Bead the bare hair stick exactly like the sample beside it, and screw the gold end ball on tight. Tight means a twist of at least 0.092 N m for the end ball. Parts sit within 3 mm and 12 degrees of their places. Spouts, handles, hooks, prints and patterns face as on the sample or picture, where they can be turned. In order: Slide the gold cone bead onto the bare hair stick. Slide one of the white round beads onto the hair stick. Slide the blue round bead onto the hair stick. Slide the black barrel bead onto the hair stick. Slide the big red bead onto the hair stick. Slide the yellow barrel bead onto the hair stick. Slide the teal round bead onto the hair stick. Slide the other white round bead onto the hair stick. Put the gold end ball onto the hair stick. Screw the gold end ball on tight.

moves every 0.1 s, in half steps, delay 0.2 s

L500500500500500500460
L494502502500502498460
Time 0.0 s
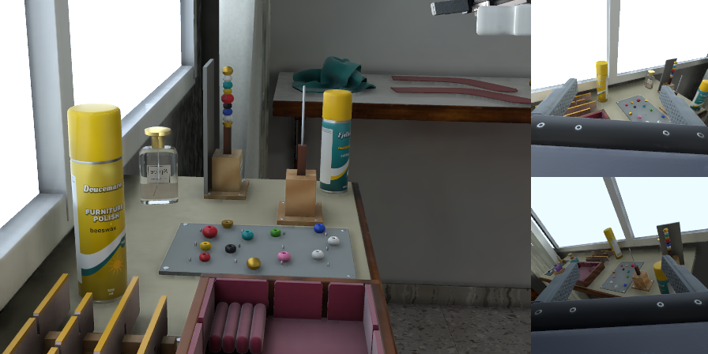C517 R577516545416507447451528582110e635441547 L551512404415507553553503585110e636441394

L486506505502504496460
R502498500 L469514512503506492500
L450522524507508485460
L432532537511510479460
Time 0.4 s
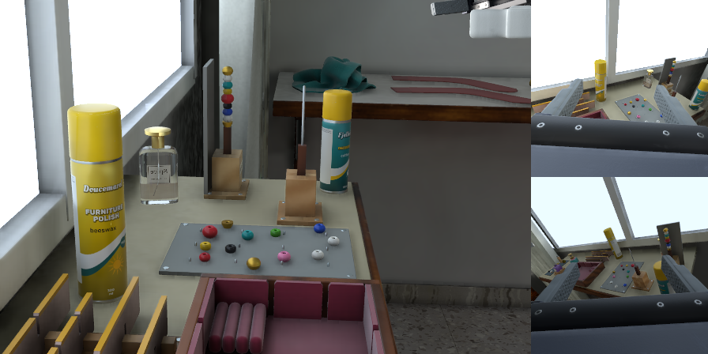C517 R577516545416507447451528582110e635441547 L549513405417508554555501584088e634441393

R500500500 L421542552514512473460
L422546564516510469500
L427546573518506469500
L436546583522502468500
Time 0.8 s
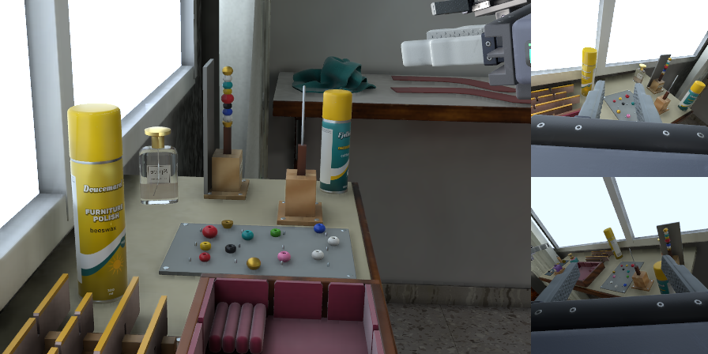C517 R577516545416507447451528582110e635440547 L532522416424518563560482578027e618445387

L444548588524498468500
L450548592524496468500
L454548595522496466500
L461548599522496468500
